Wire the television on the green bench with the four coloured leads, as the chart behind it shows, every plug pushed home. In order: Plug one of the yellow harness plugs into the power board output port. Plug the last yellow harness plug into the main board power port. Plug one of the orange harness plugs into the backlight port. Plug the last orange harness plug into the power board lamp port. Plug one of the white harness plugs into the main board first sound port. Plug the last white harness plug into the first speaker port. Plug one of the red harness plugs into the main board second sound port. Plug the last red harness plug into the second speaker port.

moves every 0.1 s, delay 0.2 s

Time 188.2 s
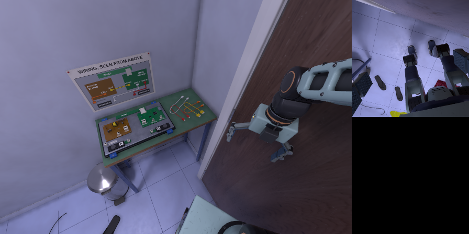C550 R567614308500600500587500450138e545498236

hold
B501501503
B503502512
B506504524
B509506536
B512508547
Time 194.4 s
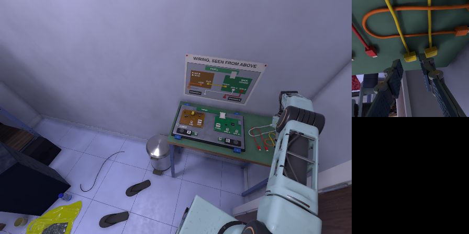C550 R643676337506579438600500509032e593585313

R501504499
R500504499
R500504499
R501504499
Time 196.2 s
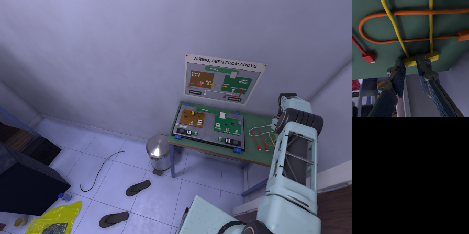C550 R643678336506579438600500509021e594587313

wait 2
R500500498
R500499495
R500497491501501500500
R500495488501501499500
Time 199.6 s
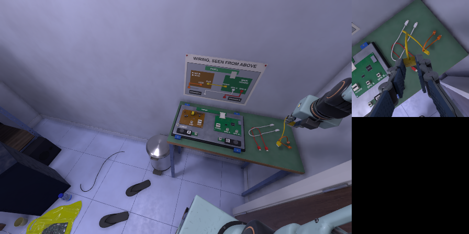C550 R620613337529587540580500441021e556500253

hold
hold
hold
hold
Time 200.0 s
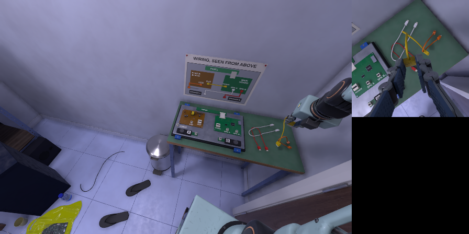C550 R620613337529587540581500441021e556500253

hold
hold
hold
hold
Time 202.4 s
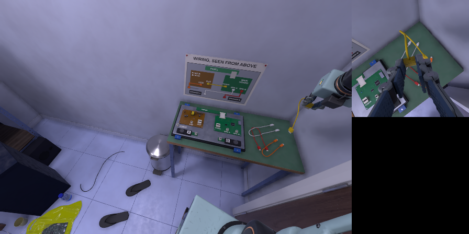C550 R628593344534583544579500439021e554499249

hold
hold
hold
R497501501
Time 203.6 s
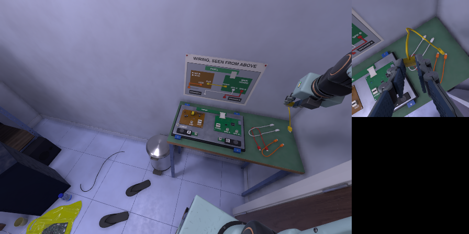C550 R613597350528581551586502449021e552499248

R446514521504488500500
R445514522505488499500
R444514522505488499500
R444514522505488498500
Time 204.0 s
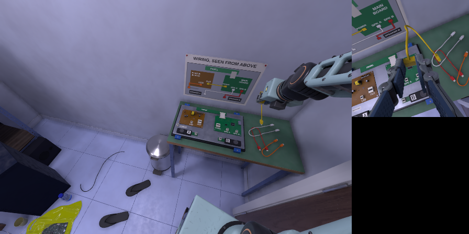C550 R589604359519578560594504465021e550498248

R445514522506488498500
R445516522506489498500
R449518521506490498500
R456523519506491498500
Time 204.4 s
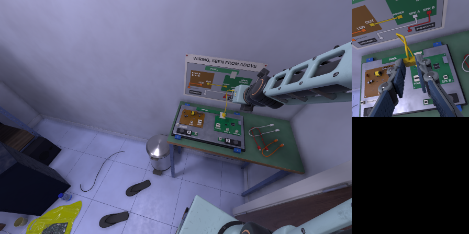C550 R566610368510572569598503482021e550499254

R463529515505493499500e511513537
R469536512504495499500
R476542510503498499500
R481547508502501500500
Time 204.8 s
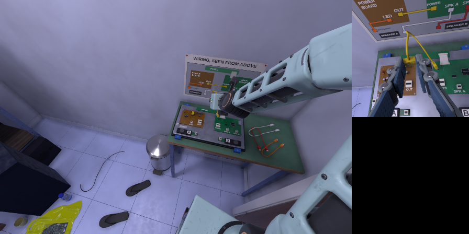C550 R547622375504566575600501494021e552503268

R487550506501504500500
R492550503500506500500
R494546502500508500500
R495539502500508500500
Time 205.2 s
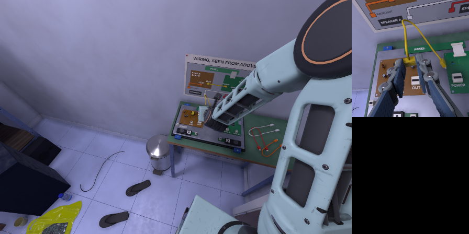C550 R539643378507564576600500491021e553516290

R495532502500507500500
R496523501500506500500
R497516500500505500500
R499509501
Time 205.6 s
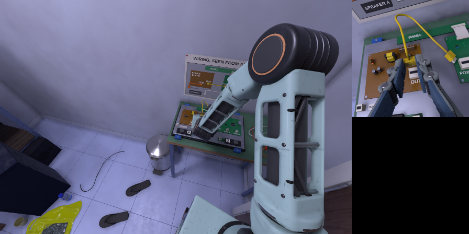C550 R537660379515564575598500480021e548530306

R500505500
R500502500
hold
hold
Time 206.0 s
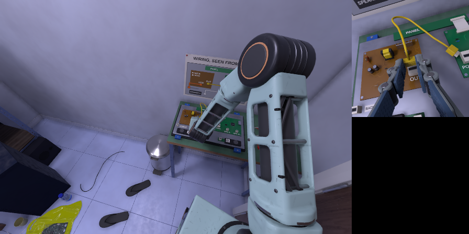C550 R536664379518564575597500476021e546534310

hold
R500502500
R500503501499501500500
R500504501
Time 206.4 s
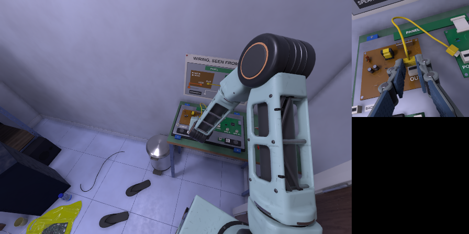C550 R536664379518564575597500477021e546535310

R500504501499500500500
R500504500
R500504500499500500500
R500505500
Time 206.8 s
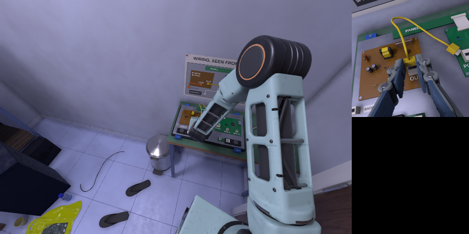C550 R536665380518565574597500476021e545536310

R500506500
R500505500
R500505499
R500506499
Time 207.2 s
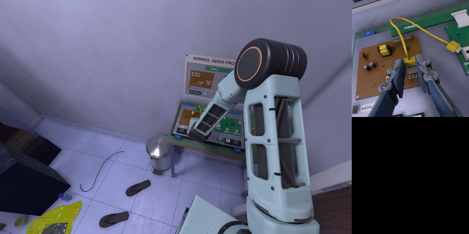C550 R536668380518565573597500476021e545537312

R500508499
R499510498
R499511498
R500501501500500500500
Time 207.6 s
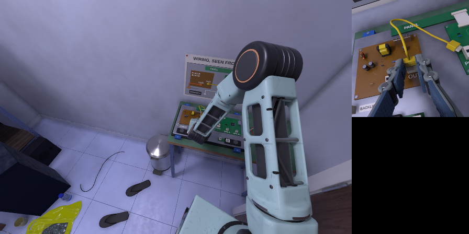C550 R536669380519564574597500476021e545539313

R500498500499500500500
hold
R500498500500500500500
hold
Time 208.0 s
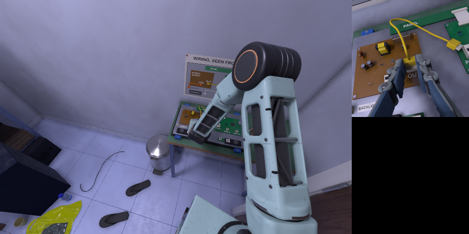C550 R536669379519565574597499476021e545539313

hold
R499502499500500500500
R499505498
R499506498
hold
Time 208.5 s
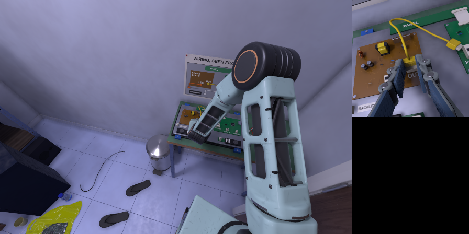C550 R536670380519565574597499476021e545539313

hold
R500501501500500500500
hold
hold
hold
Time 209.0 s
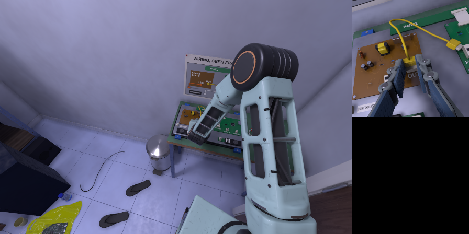C550 R536670380519564575597499475021e545540313

R500500500
hold
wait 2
R500500500500500500520
hold
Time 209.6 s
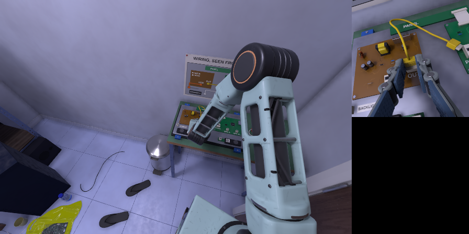C550 R536670380519564574597499476021e545540313

hold
hold
hold
hold
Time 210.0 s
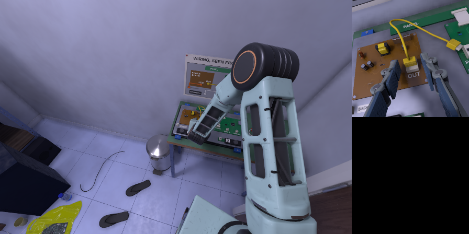C550 R536670380519564574597499475041e545540313

R500501499
R499501496499500500500
R498500492498499500500
R497495489498499500500
R499490487497498500500
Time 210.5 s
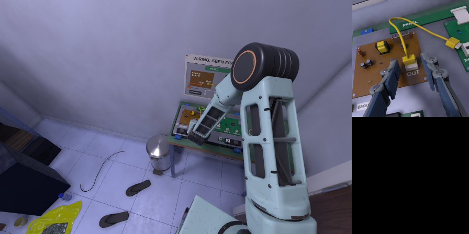C550 R536670378519565574597499476041e545540313

R502487487495495501500
R506488489491492501500
R511489495487488501500
R514492501485484501500
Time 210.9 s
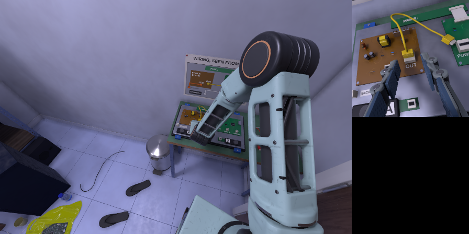C550 R536665373514569570598498481041e546533309

R517493504484481502500
R519494506483480502500
R519495508483480500500
R518498511484481497500
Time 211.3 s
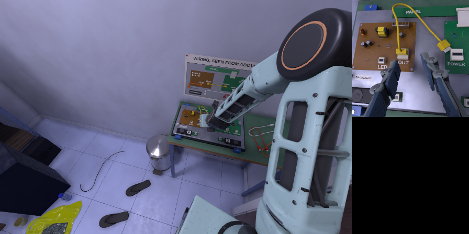C550 R544661374495586552599499511041e558523298

R516500513483483493500
R514500515483484490500
R512499517482484489500
R514501517481484489500
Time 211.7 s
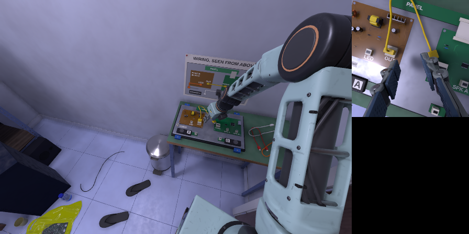C550 R550660379492595530594497535041e556525300

R514502517481484489500
R513504516481484490500
R510508513482485491500
R508512510483486492500
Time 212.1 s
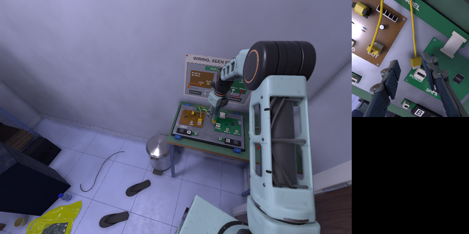C550 R556660386504600501581497558041e548537311

R504514506486489494500
R502513503489492496500
R501510501493495498500
R500507500496497499500
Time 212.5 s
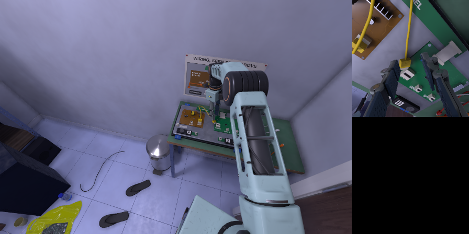C550 R559665389516596478569505572041e545560322

hold
hold
hold
R500501500
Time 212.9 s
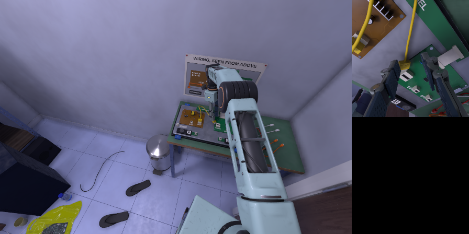C550 R559667389519595474566508575041e545569325

hold
hold
R500498500500501499500
R499496500500504499500
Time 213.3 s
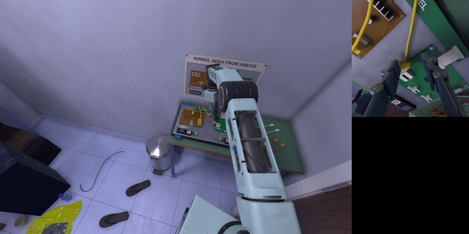C550 R559668389518595474566508575041e545569325

R499495500500510498500
R499495498499516497500
R499498497498519496500
R499501497498521495500
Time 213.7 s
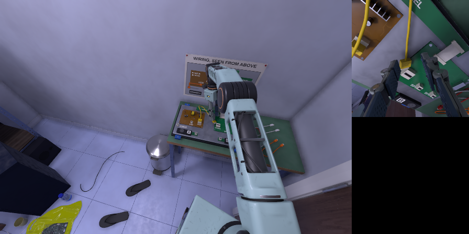C550 R559666389518594472574506567041e544570325

R499502496498518495500
R500502497499513497500
R500501498500507499500
hold
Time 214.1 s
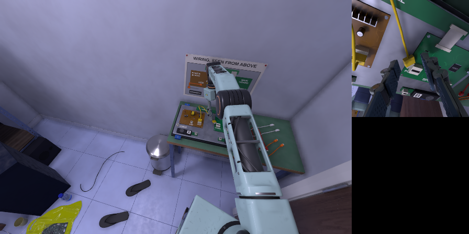C550 R558666387516592465590502544041e545579327

hold
R500500500499500500492
R500502500
R500506498
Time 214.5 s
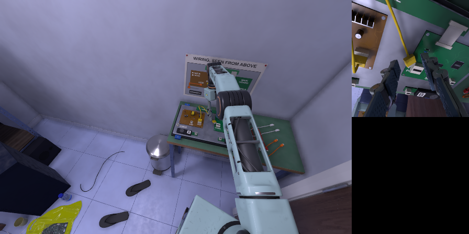C550 R558666387515592464591501541041e546580327

R500509497500499501500
R500509497
R501508498
R501506498499500500500
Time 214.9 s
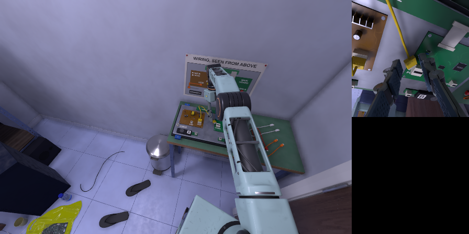C550 R558669386514592464591502541033e546581327

hold
hold
hold
hold
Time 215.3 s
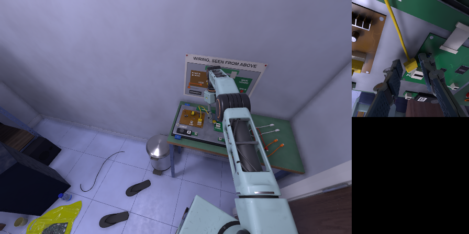C550 R559671386514592463591503541033e546583327

R500500500500500500467
hold
hold
hold
hold
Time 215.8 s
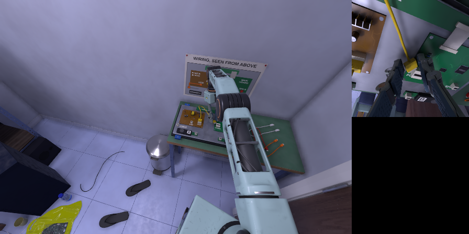C550 R559671386514592463591503541023e546583327

hold
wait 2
R499498500501501500500
R499494500503502499500
R500490500506503499500
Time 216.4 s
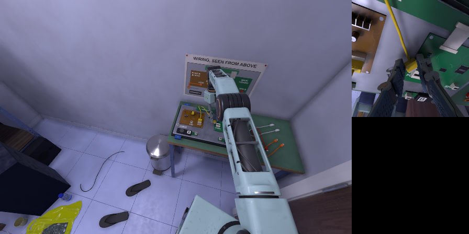C550 R559671386514592463591503541023e546583327

R500487498509505498500
R500486496514508498500
R501486494518511498500
R503488492521513499500
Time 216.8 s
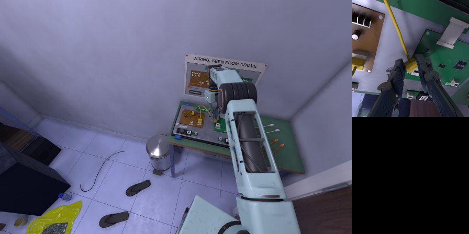C550 R559667385514594470593498536023e545568325

R503491491523514500500
R503493490523515501500
R504494490523515502500
R504495491523514503500
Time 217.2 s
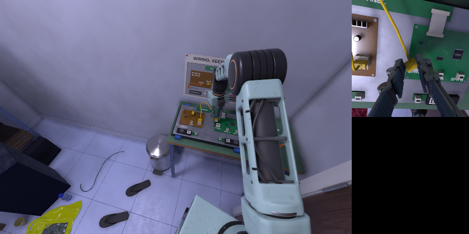C550 R560662383513599499598488516023e542540313

R503496492522515503500
R503498492521515500500
R502499493521515497500
R501501493521516493500
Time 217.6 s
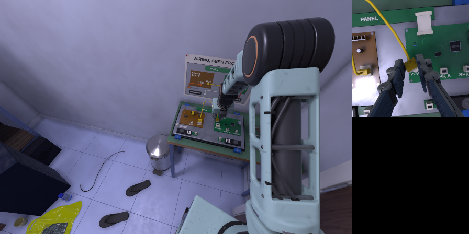C550 R561660379512594531599491488023e541526302

R501502493520516490500e431520500
R501503495521516488500e426532501
R502503496522515488500e427543501
R502504496522513489500e435550501
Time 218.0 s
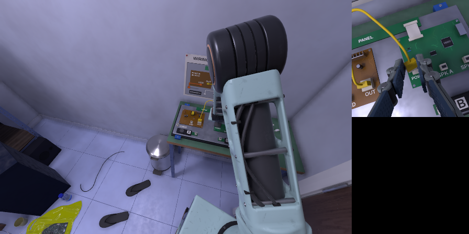C550 R562660376528579554593492463023e522528300

R502506497521512490500
R501508497519509492500
R500509498514506494500
R500508499509504497500
